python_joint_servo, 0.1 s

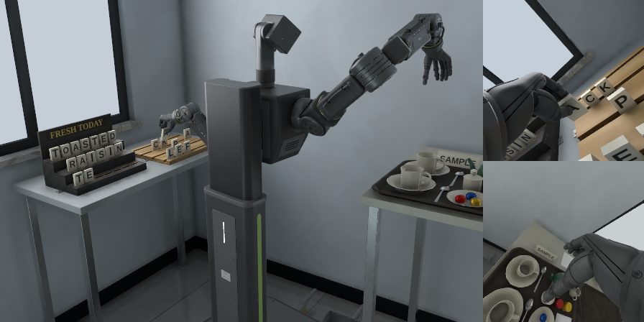R joints 33 131 -11 104 129 -69 3, 361 -439 419, 0 0 -100, 100 0 0, 81, tips 13 -10 103, 18 89 104, 3 90 105, -11 90 102, -24 88 86. L joints 19 8 87 130 -19 -71 -6, 105 664 114, -8 47 -88, 13 -87 -47, 6, tips 12 -29 104, 20 -47 105, 6 -48 105, -8 -34 48, -18 -35 43. Torso joints 677. Base. Camera -1222 -1163 713, 67 67 -32, 70 -71 -3
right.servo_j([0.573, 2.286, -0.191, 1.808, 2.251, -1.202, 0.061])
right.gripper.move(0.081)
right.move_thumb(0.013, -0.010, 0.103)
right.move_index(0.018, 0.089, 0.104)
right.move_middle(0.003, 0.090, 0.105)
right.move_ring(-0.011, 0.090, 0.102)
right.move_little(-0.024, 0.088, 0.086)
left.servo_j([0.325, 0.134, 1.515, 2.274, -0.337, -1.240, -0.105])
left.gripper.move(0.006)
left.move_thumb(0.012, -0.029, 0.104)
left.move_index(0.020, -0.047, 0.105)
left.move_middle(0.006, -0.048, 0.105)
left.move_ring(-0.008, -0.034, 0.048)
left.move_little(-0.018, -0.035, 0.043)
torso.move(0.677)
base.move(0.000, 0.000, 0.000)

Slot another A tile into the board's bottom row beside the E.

left.servo_j([0.198, 0.128, 1.714, 2.354, -0.122, -1.303, -0.192])
left.gripper.move(0.000)
left.move_thumb(0.014, -0.046, 0.098)
left.move_index(0.018, -0.041, 0.103)
left.move_middle(0.005, -0.041, 0.102)
left.move_ring(-0.009, -0.035, 0.047)
left.move_little(-0.018, -0.034, 0.044)
